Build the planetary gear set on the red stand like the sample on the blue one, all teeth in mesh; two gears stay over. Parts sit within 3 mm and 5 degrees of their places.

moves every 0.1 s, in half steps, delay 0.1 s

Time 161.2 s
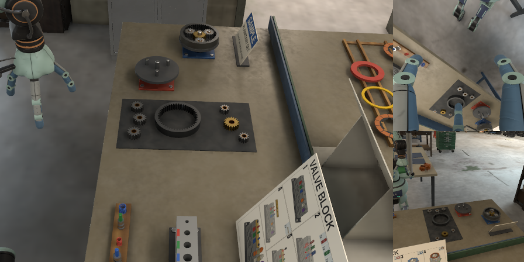C543 R416688476500600501481500598142t500418647i571541647m429541647e338600445

hold
B504501500
B513505500
B525510500
B538514500
B548518499
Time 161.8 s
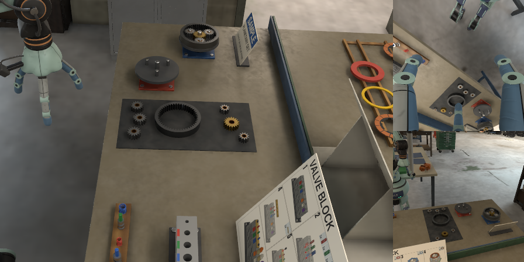C543 R422687480500600501481499598142t500418647i571541647m429541647e343600448

B555520499
B558522500
B558522500
B556521500
B551519500
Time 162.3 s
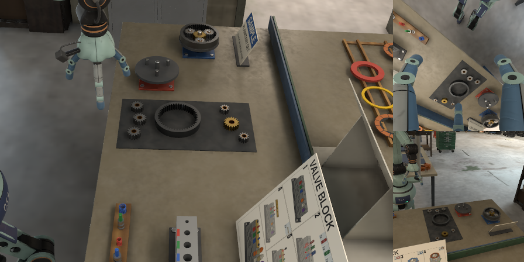C543 R450688496500600501482499598142t500418647i571541647m429541647e369600464

B542515500
B532512499
B520507499
hold
hold
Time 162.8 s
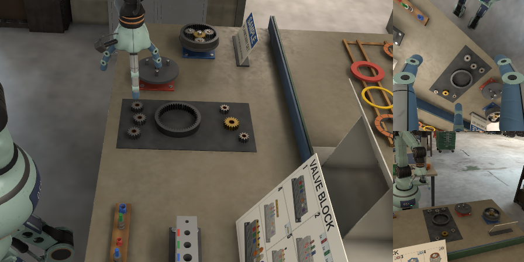C543 R468688506500600500482500598142t500418647i571541647m429541647e388600475

hold
hold
hold
hold
hold
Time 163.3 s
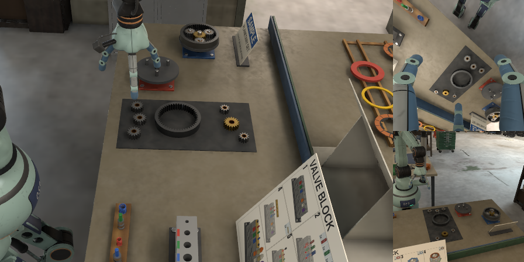C543 R467688506500600500482500598142t500418647i571541647m429541647e388600475

R502502502t500501500i499500500m501500500
R520510509t500512500i490494500m510494500
R539520516500502500500
R561532525t500510499i491495499m509495499
R574542533500502500500t500507499i491495499m509495499
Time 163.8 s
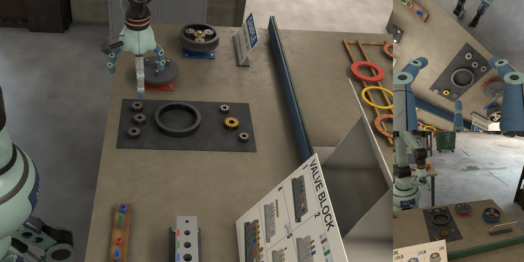C543 R472691508500600500483500598126t500429647i561535647m439535647e393601477

R583548537500504500500t500506500i490495500m510495500
R587548539t500505500i490494500m510494500
R590548540500502498500t500506500i489494500m511494500
R589548538500502498500t500507500i490494500m510494500
R589550538t500508500i490494500m510494500
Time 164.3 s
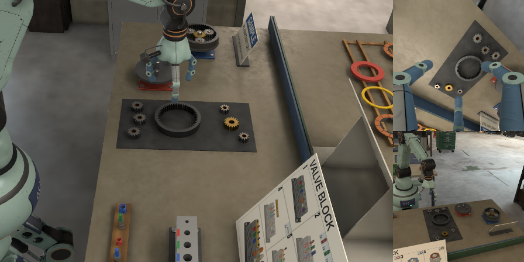C543 R495703518499600500485500599097t500439646i547527647m453527647e417609486

R589550538502504498500t500508500i490494500m510494500
R587550539t500509500i490494500m510494500
R587552539t500509500i496497500m504497500
R585558537500502498500t500511500i496498500m504498500
R578562534500504498500i499500500m501500500
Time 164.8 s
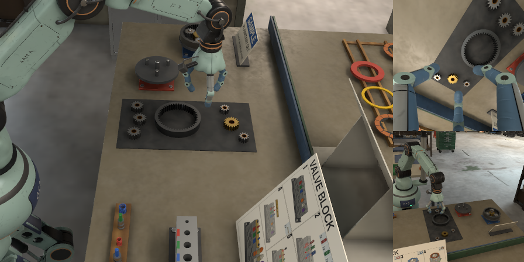C543 R519717528499600500487500599070t500452647i535520647m465520647e440626496

R574570533t500506499i488493497m512493497
R572574529502502498500t500504500i499499500m501499500
R561572525502502498500t500508499i491495498m509495498
R548564521500504498500t500502500i505503501m495503501
R533548515
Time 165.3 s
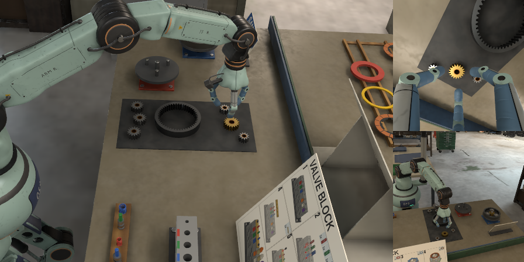C543 R537736536499600500489500599051t500463646i528516645m472516645e457652503

R522534511t500498501
R511516504
hold
hold
hold
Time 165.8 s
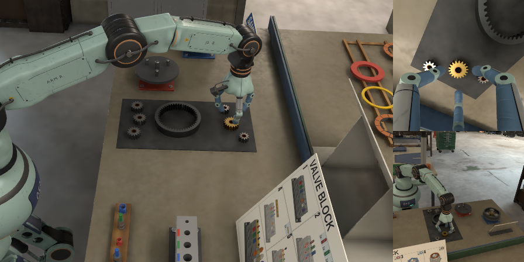C543 R541743538500600500490500600061t500462647i533519646m467519646e462663506

hold
R500522498500492500500
R497544496500486500500
R498550498500488500500
R500544498
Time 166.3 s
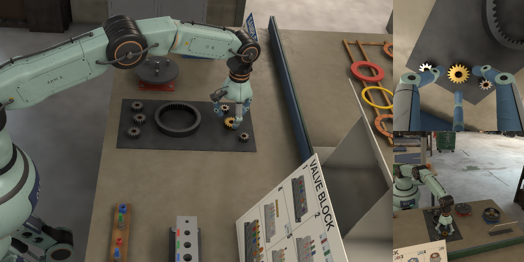C543 R540748538500600500484500599061t500462647i533519646m467519646e462664506

R500528500500496500500
R500510500
hold
hold
Rt500505500i496498500m504498500
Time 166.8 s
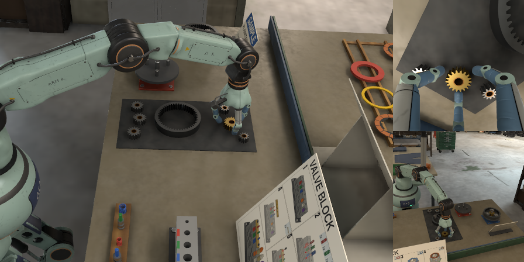C543 R540753537500600500482500598061t500462647i533519646m467519646e463667506

hold
Rt500505500i496498500m504498500
Rt500505500i496498500m504498500
Rt500505500i496498500m504498500
Rt500505500i496498500m504498500
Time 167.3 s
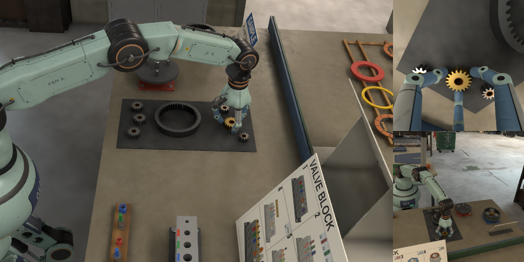C543 R540753537500600500482500598049t500469647i528517646m472517646e463667506

Rt500501500i496498500m504498500
Rt500502499i500499500m500499500
Rt500508497i492495497m508495497
Rt500514495i485491494m515491494
Rt500518493i480488490m520488490
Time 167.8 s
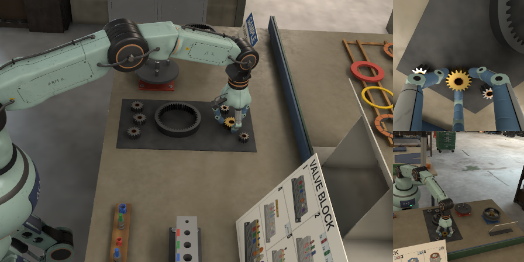C543 R540753537500600500482500598043t500471646i526515646m474515646e463667506

Rm519488491
R500486500i481489491
R500464500
R496436503
R491416508500494500500
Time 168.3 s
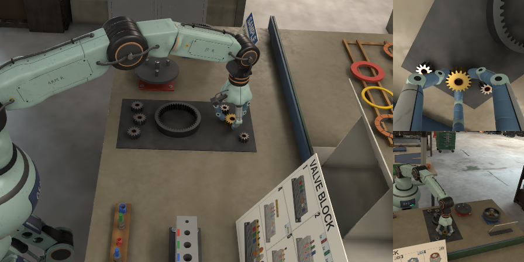C543 R540748538500600500482500598041t500472646i525515646m475515646e462665506

R477410522500488500500
R456420542500484500500
R437446559500484500500
R426470571500482502500
R421486576500480502500
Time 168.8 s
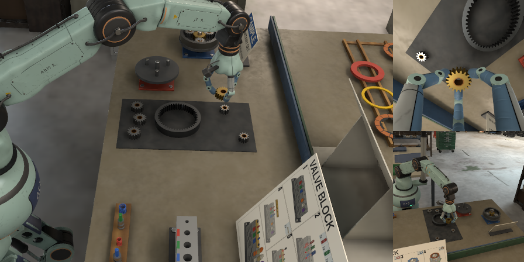C543 R529729548500600500470500595041t500472646i525515646m475515646e455650508

R419492578500480500500
R419492576500482500500
R419492576500482502500
R421492577500482502500
R421492577500482500500
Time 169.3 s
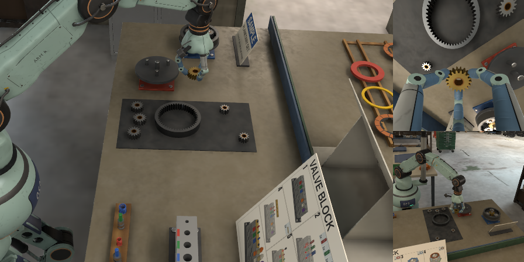C543 R508727568500600500453500588041t500472646i525515646m475515646e443640516

R421492576500480500500
R421492576500480502500
R425492573502482502500
R434494565502482500500
R445494551500486500500i482488492
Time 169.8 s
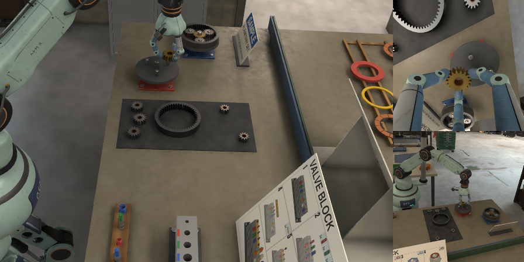C543 R487725589500600500439500579041t500472646i525515646m475515646e434637525

R459496537
R477498522500498502500
hold
hold
hold
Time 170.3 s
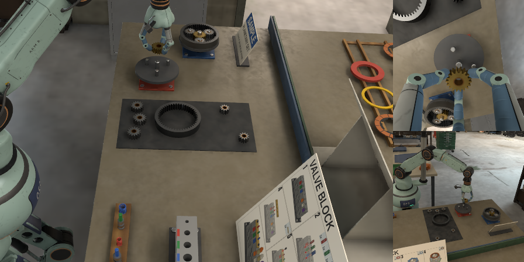C543 R480725596500600500435500576041t500472646i525515646m475515646e430637529

hold
hold
R497516492
R494534485500498498500
R494540487
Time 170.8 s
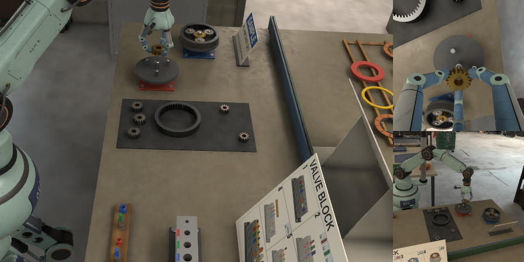C543 R479727595500600500435500576041t500472646i525515646m475515646e430637529

R497532492500498498500
R500522498
R500514500
R500510500
R500512500
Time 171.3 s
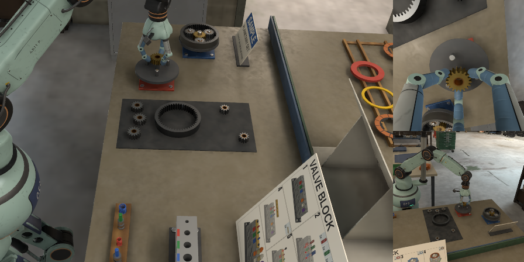C543 R479734593501600499434501575041t500472646i525515646m475515646e430638529

R500516500
R500520500
R500520500
R500520500
R500516500
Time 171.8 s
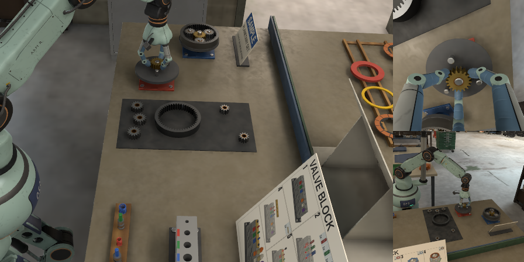C543 R479739593501600499434501575041t500472646i525515646m475515646e431639530

R500512500
hold
R500500500
hold
hold
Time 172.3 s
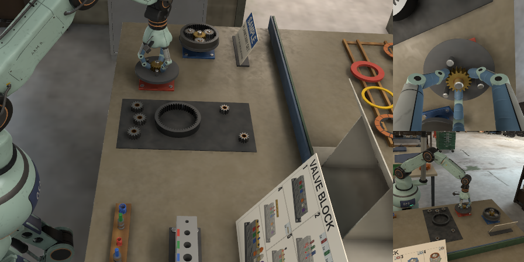C543 R479741593501600499434501575041t500472646i525515646m475515646e432640530

Rt500508497i491494496m510494496
Rt500501500i499500500m501500500
Rt500498500i502501500m498501500
Rt500496500i503502500m497502500
R500502500
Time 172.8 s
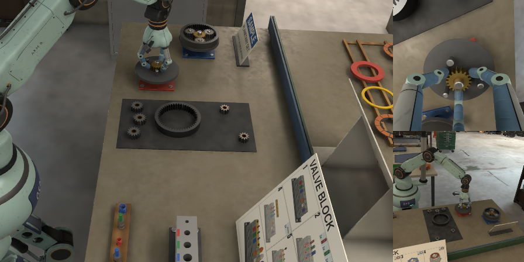C543 R479741593501600499434501575045t500470647i527516646m473516646e432640530

hold
Rt500498500m499500500
Ri501500500m499500500
R500488500
R500466500
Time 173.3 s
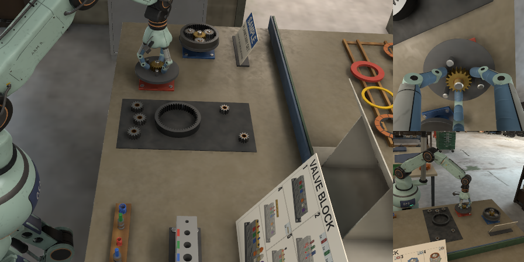C543 R478742593501600499434501575051t500466646i529517646m471517646e432640530

R498448486i501500501m499500501
R492442461500504500500
R488452435500512500500
R484476413500520500500
R482498400500526500500
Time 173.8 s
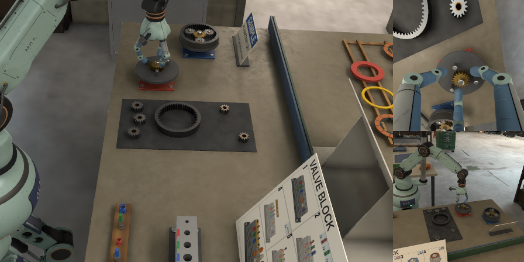C543 R477729583501600500438501579053t500466646i530517647m470517647e428630523

R481506396500528502500
R481508398498528502500
R481510398498528500500
R481512398498528500500
R481512398500528502500
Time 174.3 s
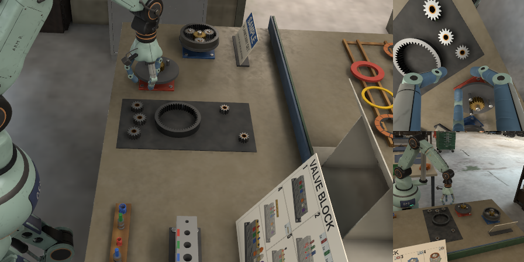C543 R472731555501600500461500592052t500466646i530517647m470517647e423617506

R481516398500530502500
R482524400498530500500
R484534411498528500500
R486538423498528500500
R490536441500524502500
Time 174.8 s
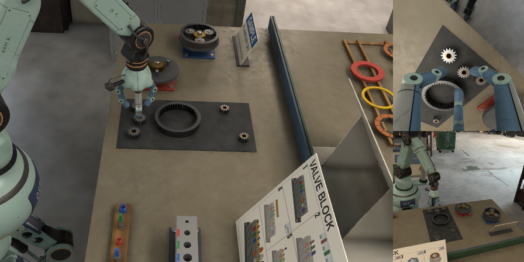C543 R467738529500600500487500599052t500466646i530517647m470517647e418611494

R494526461500514500500
R497516478498508500500
R499508492
R500502498
hold
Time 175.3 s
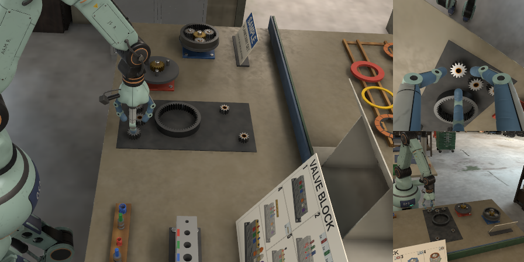C543 R466743522500600500497500600052t500466646i530517647m470517647e420612492

hold
hold
R500522500500504500500
R498542500500508500500
R498548500500508500500
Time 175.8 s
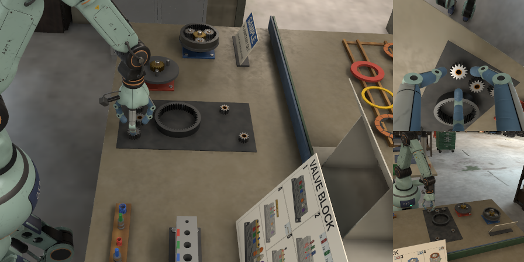C543 R465746521500600500499500600052t500466646i530517647m470517647e421612493

R500542500
R500526498
hold
hold
R500500500
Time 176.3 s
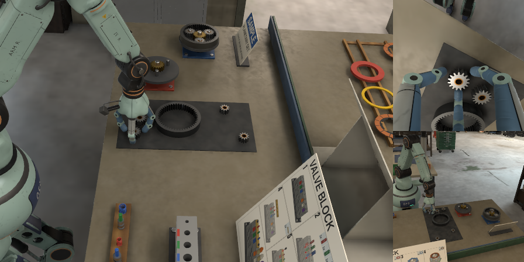C543 R465753521500600500502500600052t500466646i530517647m470517647e427616496

Rt500505500i495498500m505497500
R500500500500502500500
Ri495497500m505497500
Rt500504500i495497500m505497500
Rt500504500i495497500m505497500
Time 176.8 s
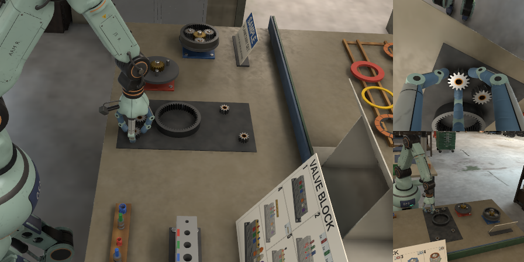C543 R465753521500600500503500600042t500471646i525515647m475514647e427616496

Rt500504500i495497500m505497500
Rt500502500i499500499m501500499
Rt500506498i491495496m509495496
Rt500512495i484491492m517491492
Rt500516493i478487489m522487489
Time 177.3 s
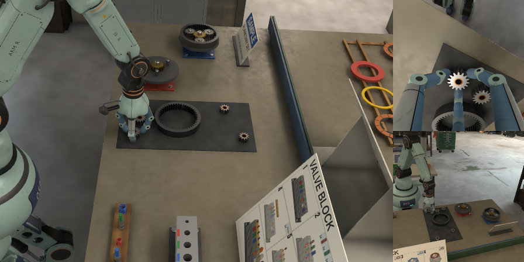C543 R465753521500600500503500600036t500474646i522513647m478513647e427616496

R500496500
R500476500i480489490
R500454502
R504428510
R506416523500498500500
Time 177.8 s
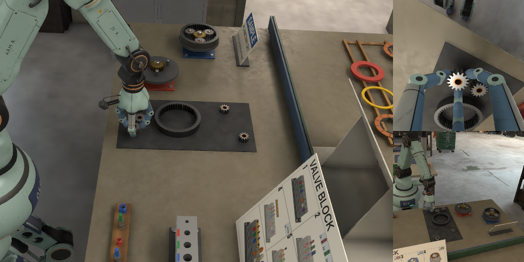C543 R465746522500600500503500600033t500475646i521512646m479512646e423614494

R514424550
R522444575500498500500
R527466595
R528486601500498500500
R529494605
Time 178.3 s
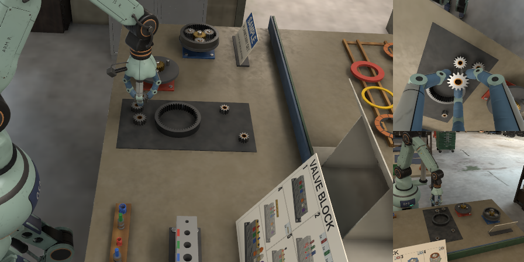C543 R470731540500600500501500600033t500475646i521512646m479512646e418611496

R529496603502498500500
R531494602
R530494600502498500500
R529494603
R529496603500498500500
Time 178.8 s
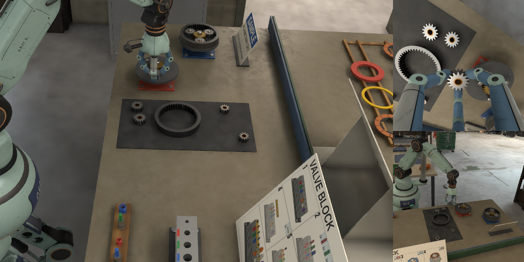C543 R478729568500600500500500600033t500475646i521512646m479512646e426622511

R529496603
R530498600502498500500
R527506591
R523514577502498498500
R514522548502498498500
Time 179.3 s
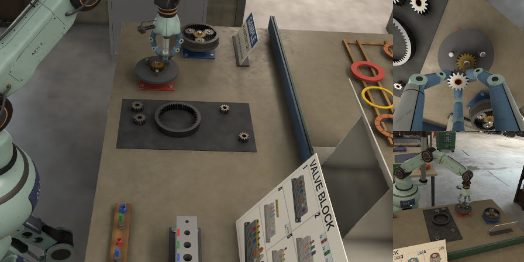C543 R486730594499600499498501600033t500475646i521512646m479512646e433640528

R505526521
R501516506
hold
hold
hold
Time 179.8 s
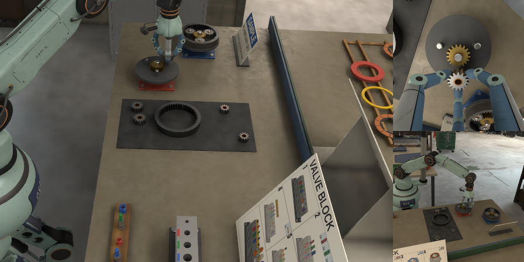C543 R487734599500600500497500600033t500475646i521512646m479512646e435647533

hold
R500504500
R500508500
R500510500
R500510500
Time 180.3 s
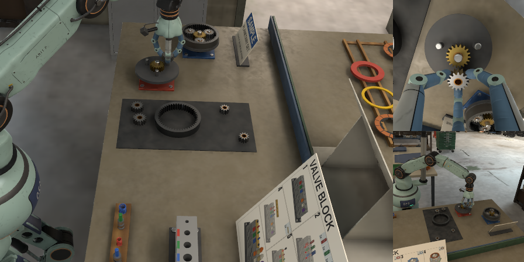C543 R487735599500600500497500600033t500475646i521512646m479512646e435648533

R500510500
R500512500
R500516500
R500516500
R500514500
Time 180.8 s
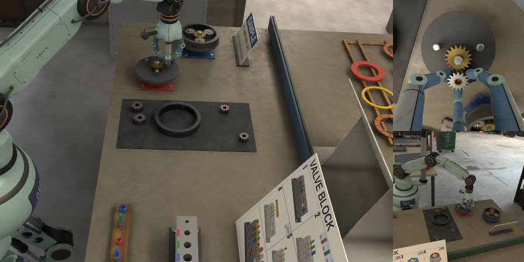C543 R487739599500600500497500600033t500475646i521512646m479512646e436649534

R500512500
R500510500
R500506500
hold
R500500500
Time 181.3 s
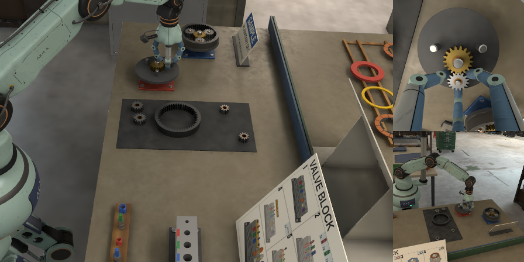C543 R487742599500600500497500600033t500475646i521512646m479512646e436650534

hold
hold
Rt500508497i490494496m511494496
Rt500499500i499500500m501500500
Rt500498500i502501500m498501500
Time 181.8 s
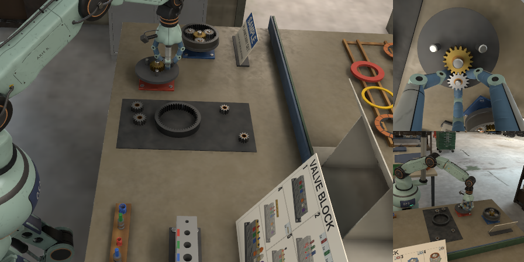C543 R487742599500600500497500600034t500475646i522512646m478512647e436650534

R500502500498500500500t500496500i503502500m497502500
Rt500492500i507504500m492505500
Rt500492500i508505499m492505499
Rt500496500i508505500m491505500
Rm494504500
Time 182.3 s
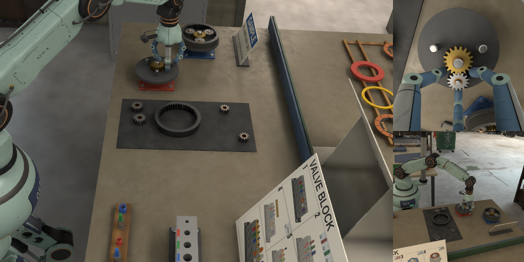C543 R487742599500600499497501600051t500465646i529516646m471516646e436651534

R500486500i501501500m498501500
R500464500m502499500
R495446485500498500500i499499500
R487444458500496500500
R479454431500492500500
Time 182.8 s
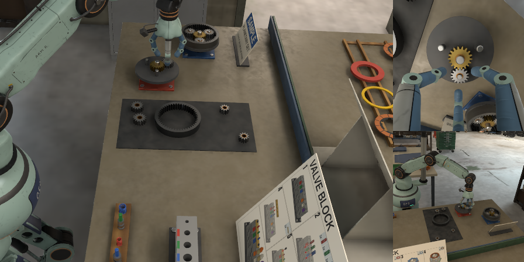C543 R486734596500600499496501600054t500466646i531518646m469517646e435647533

R473480407500488500500
R469500398500486500500
R467508396500484502500
R467512396498484502500
R469514396498484500500
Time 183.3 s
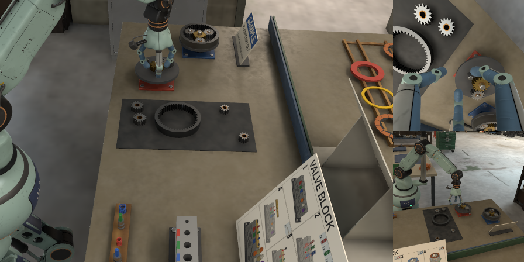C543 R479731571500600500484500599054t500466646i531517646m470517646e428626516

R469522396498484500500
R470532400498484502500
R472542411498484502500
R476546425500484500500
R483544442500488500500
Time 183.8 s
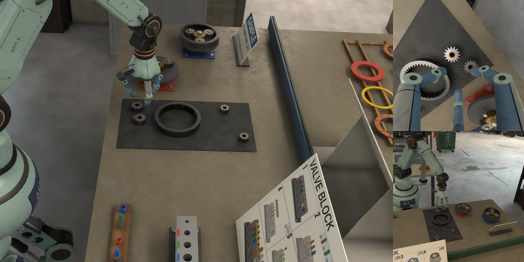C543 R471739545500600500469500595054t500466646i530517646m470517646e423616503

R488534461498492500500
R495522479498494500500
R499510492
hold
hold
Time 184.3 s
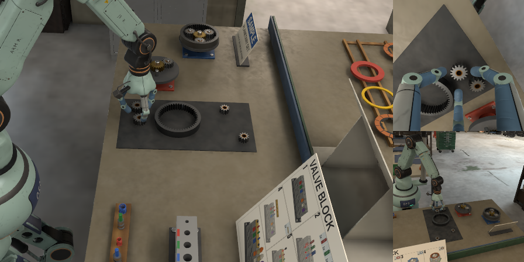C543 R469745537500600500463500593054t500466646i530517646m470517646e425616501

hold
hold
R498516500
R498532500
R500536500
